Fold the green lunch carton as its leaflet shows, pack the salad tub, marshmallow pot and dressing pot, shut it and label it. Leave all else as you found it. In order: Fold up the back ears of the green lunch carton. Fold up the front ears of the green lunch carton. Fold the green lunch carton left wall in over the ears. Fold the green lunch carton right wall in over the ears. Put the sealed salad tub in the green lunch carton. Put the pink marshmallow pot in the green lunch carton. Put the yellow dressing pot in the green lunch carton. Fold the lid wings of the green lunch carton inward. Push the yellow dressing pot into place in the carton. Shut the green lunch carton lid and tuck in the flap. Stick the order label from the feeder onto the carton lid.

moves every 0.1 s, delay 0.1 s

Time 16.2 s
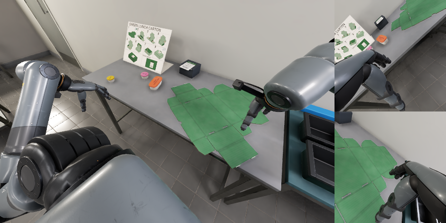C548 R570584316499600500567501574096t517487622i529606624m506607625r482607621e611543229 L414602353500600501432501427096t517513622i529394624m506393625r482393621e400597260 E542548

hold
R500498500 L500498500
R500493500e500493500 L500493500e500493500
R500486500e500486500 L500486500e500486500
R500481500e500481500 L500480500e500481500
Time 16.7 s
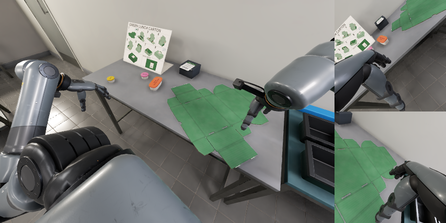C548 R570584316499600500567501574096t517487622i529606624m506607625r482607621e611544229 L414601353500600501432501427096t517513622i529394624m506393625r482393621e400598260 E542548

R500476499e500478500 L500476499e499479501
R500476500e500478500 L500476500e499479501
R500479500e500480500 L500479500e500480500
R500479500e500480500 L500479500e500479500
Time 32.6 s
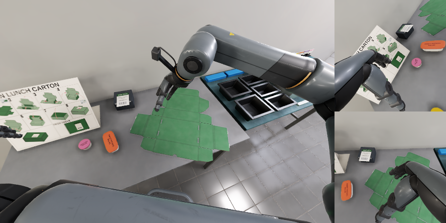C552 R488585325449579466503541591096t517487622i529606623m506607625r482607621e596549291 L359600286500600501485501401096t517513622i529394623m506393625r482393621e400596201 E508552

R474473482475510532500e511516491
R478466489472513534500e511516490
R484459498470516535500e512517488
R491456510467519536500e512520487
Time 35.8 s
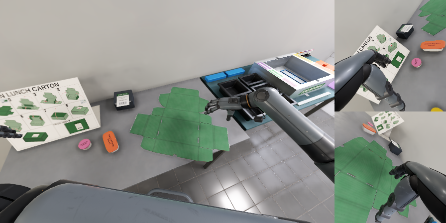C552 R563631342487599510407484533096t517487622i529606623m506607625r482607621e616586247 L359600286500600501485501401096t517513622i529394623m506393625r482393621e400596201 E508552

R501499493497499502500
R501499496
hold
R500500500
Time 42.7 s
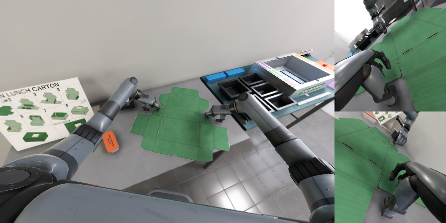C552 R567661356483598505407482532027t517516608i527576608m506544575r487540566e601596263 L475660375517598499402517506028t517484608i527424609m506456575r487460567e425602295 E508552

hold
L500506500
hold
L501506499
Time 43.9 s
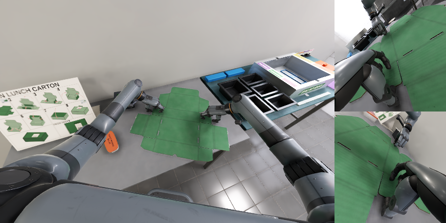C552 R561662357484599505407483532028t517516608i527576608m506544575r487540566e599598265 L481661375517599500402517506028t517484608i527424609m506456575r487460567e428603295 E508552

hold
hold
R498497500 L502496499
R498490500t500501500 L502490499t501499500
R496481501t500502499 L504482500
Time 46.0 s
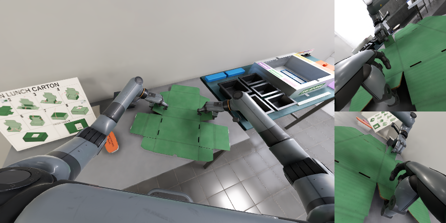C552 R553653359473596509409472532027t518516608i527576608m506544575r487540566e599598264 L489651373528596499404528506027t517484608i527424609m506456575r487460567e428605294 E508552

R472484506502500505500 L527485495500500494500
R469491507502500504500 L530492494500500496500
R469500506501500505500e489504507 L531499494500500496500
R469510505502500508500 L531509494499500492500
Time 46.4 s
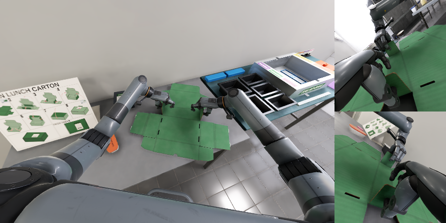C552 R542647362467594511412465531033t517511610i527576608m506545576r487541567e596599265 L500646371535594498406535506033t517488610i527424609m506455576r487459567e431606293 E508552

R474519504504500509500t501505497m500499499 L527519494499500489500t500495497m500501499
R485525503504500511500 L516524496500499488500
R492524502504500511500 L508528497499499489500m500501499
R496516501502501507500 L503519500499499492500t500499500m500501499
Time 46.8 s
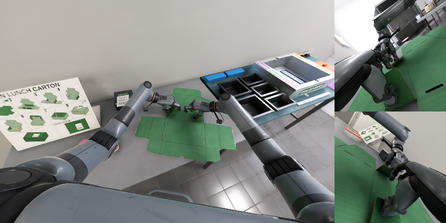C552 R531655364453587516418450528026t517517607i527576608m506544575r487540567e588604268 L510653369549587497413549505027t517483607i527424609m506456575r487459567e438608293 E508552

hold
Rt500499500
Rt501498501 Lt500501500
hold
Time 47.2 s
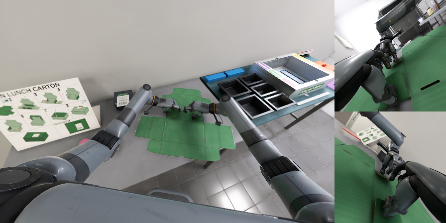C552 R531655365451585517420448528025t516518607i527576608m506544575r487540567e586605268 L511655369553585498415553505026t517482607i527424609m506456575r487459567e440608293 E508552

R501502500499499500500t502498501 L499496502500500502500t500501501
R504482499497499494500t502498501 L496477503500500508500t500501501
R509460499496500490500t502497501 L490458504500500513500t500501501
R516450496497500490500 L484451502501501512500
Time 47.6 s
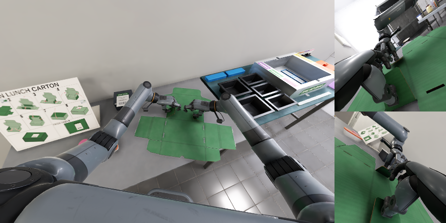C552 R532650363457589514416455529027t518516608i527576608m506544575r487540567e589604266 L510649369546589497411546505027t517483608i527424609m506456575r487459567e438608291 E508552

R520459489497500491500t499500500e528479494 L478458498501501509500
R519479477498499493500 L474479487500501507500
R515499465498498495500 L473500474500502506500
R512512456498498497500 L472512463500502505500
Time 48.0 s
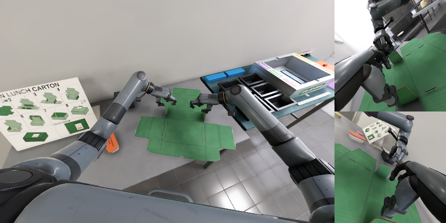C552 R541637356469594511411467530027t517516608i527576608m506544575r487540566e601596263 L499636365533594498406533506027t517484608i527424609m506456575r487459567e428607291 E508552

R511516451499498497500 L471516458500502504500
R510518449499497496500 L471517457500503503500
R510518451498497496500 L472518459500503503500
R510519452498497497500 L472519459500503504500
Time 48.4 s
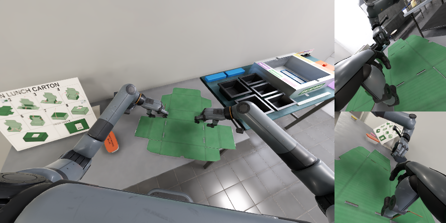C552 R546644335474596508408473528027t517516608i527576608m506544575r487540566e609597246 L486643348527596498404527510027t517484608i527424609m506456575r487459567e416613276 E508552

R510519451498497497500 L472518459500503504500
R510518450498498496500 L472517458500503504500
R511518451499498496500e511483464 L471518458500503504500
R511518451499497496500 L471518458499502504500
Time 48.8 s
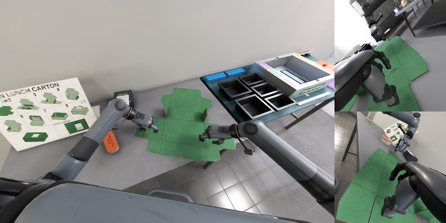C552 R550652313479598505406478525027t517516608i527576608m506544575r487540566e614593229 L474651329521598498403521514027t517484608i527424609m506456575r487459567e406614258 E508552

R509516457499497497500 L475516464499502504500
R504509476 L486509480
R501503494499500499500
hold
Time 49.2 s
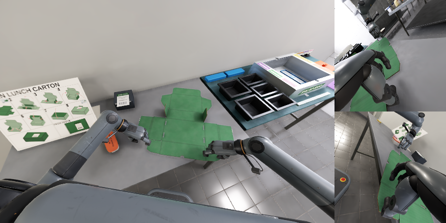C552 R554657299482598505404482523027t517516608i527576608m506544575r487540566e617586217 L465656318517598498403518516027t517484608i527424609m506456575r487459567e400612245 E508552

hold
hold
hold
R500499498
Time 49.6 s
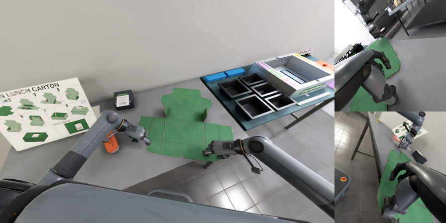C552 R554658299483598504404482523027t517516608i527576608m506544575r487540566e617586217 L465656318517598497403517516027t517484608i527424609m506456575r487459567e400611245 E508552

hold
hold
R499500500
hold
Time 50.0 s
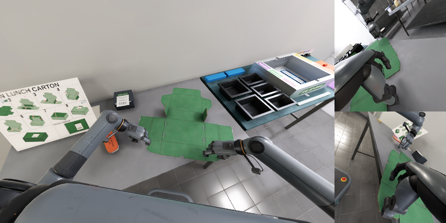C552 R554657298483598504404482523027t517516608i527576608m506544575r487540566e617586216 L465656318517598497403517516027t517484608i527424609m506456575r487459567e400612244 E508552

hold
R511500501500498500500 L510500495500498500500
R528500502500495500500 L526501488500496500500
R529503501500495500500 L526503487500496500500
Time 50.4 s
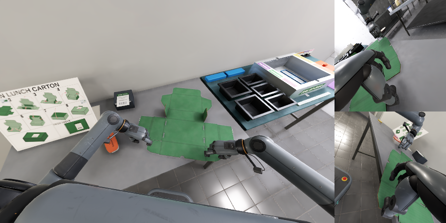C552 R557657299483598503404483521027t517516608i527576608m506544575r487540566e618586217 L468656316517598497403518514027t517484608i527424609m506456575r487459567e401612244 E508552

R514508501 L513507493
R503511501 L502511498
R499511500 L499513500
R496508500 L502509500
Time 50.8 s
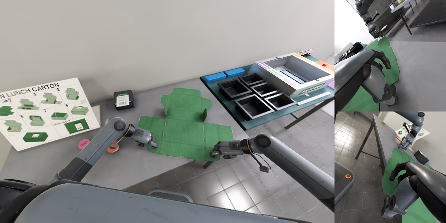C552 R563661299482598503403482518027t517516608i527576608m506544575r487540566e617586218 L473660313517598498402518511027t517484608i527424609m506456575r487459567e402613241 E508552

R492503501 L507503499
R491500502 L511501498
R489500502 L512501499
R491500501 L508501499
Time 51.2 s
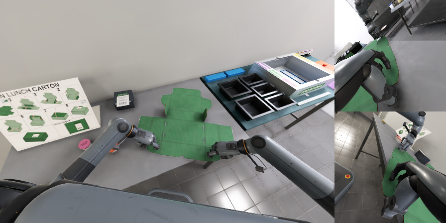C552 R559662300483598503403482518027t517516608i527576608m506544575r487540566e616588219 L476661313517599498402517511027t517484608i527424609m506456575r487459567e403614242 E508552

hold
L503501499
Rt500503499
Lt500499499
R495500501 L499501500t500498499
R491499501t500503499 L494500501
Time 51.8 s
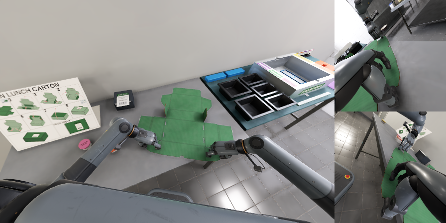C552 R558662300483599503403483518029t517514608i527576608m506544575r487540566e616588219 L477661313517599498402517511029t517485608i527424609m506456575r487459567e404615242 E508552

R489499501t500503499 L491500501
R488499502t500503499 L490499501
R490496501t500503499 L493496501t500498499
R494491501 L498492500
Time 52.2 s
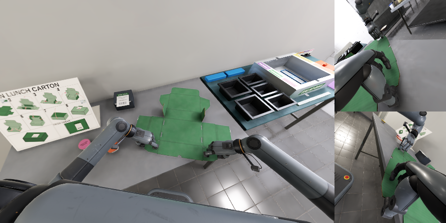C552 R555662300483599503403483518028t517516608i527576608m506544575r487540566e616589220 L474661314517598498402517511028t517485608i527424609m506456575r487459567e403614242 E508552

R496485501 L503485499t500497499
R494479500t500503499 L506479499
R490477501 L510476499
R487477502 L514477498e503503504
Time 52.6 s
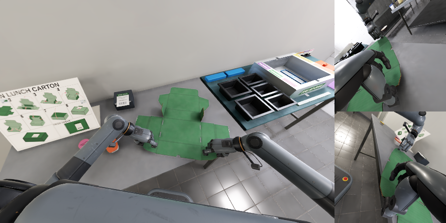C552 R553656300483598503403483518027t517516608i527576608m506544575r487540566e617587220 L473655314517598498402517511028t517484608i527424609m506456575r487459567e401613242 E508552

R495486501 L505486499e502502501
R512499498 L489498501
R520511497t499500500 L481510503t500501500
R517518497t500498500 L483519502
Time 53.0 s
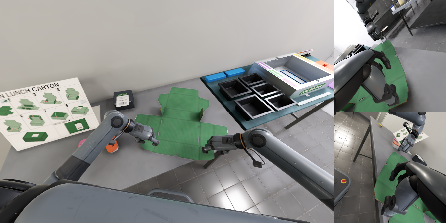C552 R552650300483598503403483518025t518518607i527576608m506544575r487540566e618585219 L474649314517598498402517511026t517482607i527424609m506456575r487459567e401613242 E508552

R509522498t500498501 L490522501
R502523500 L498522501
R493516502500500501500 L507516500
R484506503500500502500 L516506498500500498500
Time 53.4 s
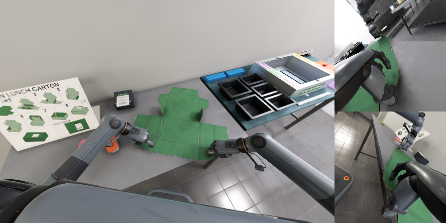C552 R557659300482598503403482518027t517517608i527576608m506544575r487540566e617588219 L470658314518598498402518511027t517483607i527424609m506456575r487459567e401612241 E508552

R482494503501500503500 L519494497500500496500
R482485502501501505500 L518485497500500495500t500501501
R483478502501501507500 L518478498500500494500
R481475502502500509500 L519475497499500491500
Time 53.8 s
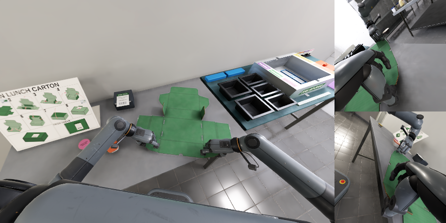C552 R550658301478597504404477518027t517516608i527576608m506544575r487540566e615590220 L477657313522597498403522511028t517484607i527424609m506456575r487459567e403614241 E508552

R478477504502500508500 L522477497499500492500
R473482504501500506500t500500499e498504507 L526482496499500494500e512507501
R470488505501500505500 L530490495499500495500
R467496505501500504500t500501499 L534499494499500495500t500499500
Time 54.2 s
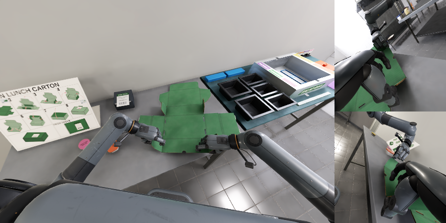C552 R540648303467594506407467518028t517515608i527576608m506544575r487540566e615592220 L486646312532595497406532511028t518485608i527424609m506456575r487459567e406616242 E508552

R470506505501500505500 L531508496499500494500
R475516504501500508500 L525516497499500491500
R482522503502500511500 L518521497499499489500
R489524501502500512500 L511523497499499488500
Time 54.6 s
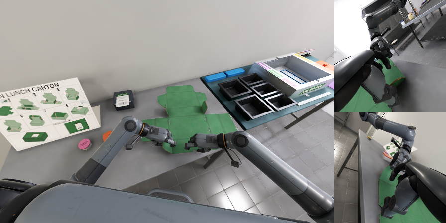C552 R527650305459591507411458517027t517516607i527576608m506544575r487540566e610599224 L500649310541591495410542510028t518484608i527424609m506456575r487459567e413619242 E508552

R495518500502500509500 L505517498500500491500
R498507500 L501507500500500496500
L500501500
R500501499
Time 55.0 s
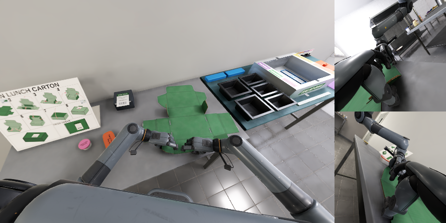C552 R523657305448585509417447516027t517516607i527576608m506544575r487540566e604605223 L503656309552585494416553510028t518484608i527424609m506456575r487459567e416621240 E508552

hold
R502488500499500497500t500500501 L498488500500500504500
R505468500498500491500t500499501 L495468501501500510500
R511456499498500488500 L489456502502501512500e487495510
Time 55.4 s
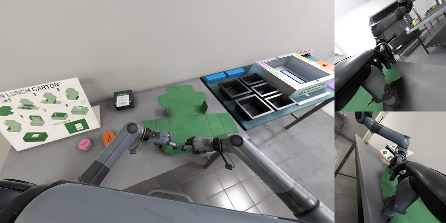C552 R524653305451587508415451516027t517516608i527576608m506544575r487540566e605604223 L502652309549587494413549509028t518484608i527424609m506456575r487459567e415620240 E508552

R517455497498500489500 L483456503501500511500e487494512
R523467500498500492500 L477468508501500509500e487493513
R529483506499500494500 L473483515501500507500
R536500512499501495500 L470499522500499505500
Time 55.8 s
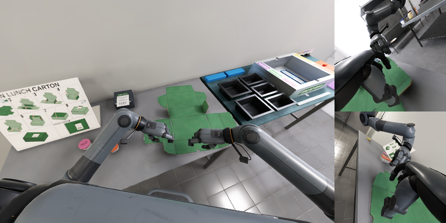C552 R533637305465594506408465517028t517516608i527576608m506544575r487540566e615592224 L494636312535594497407535511028t518484608i527424609m506456575r487459567e409618245 E508552

R540512516499501496500 L466512527500499504500
R542517518499501496500 L465517529500499504500
R542518518499501496500 L465518529500499504500
R542518518499501496500 L465518529500499504500
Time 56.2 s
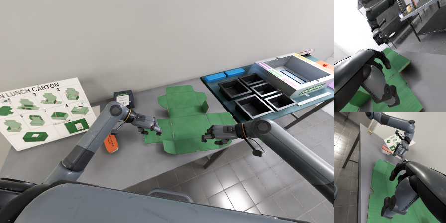C552 R551642312471596505406471519028t517516608i527576608m506544575r487540566e617588225 L479641324528596497405529509028t518484608i527424609m506456575r487459567e405615251 E508552

R542519517499501495500 L465519529500499504500
R542519518499501495500 L465519529501499504500
R542519518499501496500 L465518529501499505500
R542518517499502496500 L465518529501498505500
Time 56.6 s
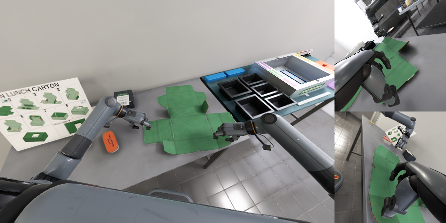C552 R570651319477597504405477521028t517516608i527576608m506544575r487540566e616589230 L463650337523597498403523508028t518484608i527424609m506456575r487459567e403612258 E508552

R542518517499502495500 L465518529501498504500
R531513513 L474513520500499503500
R513505506500500498500 L489505509
L498501501
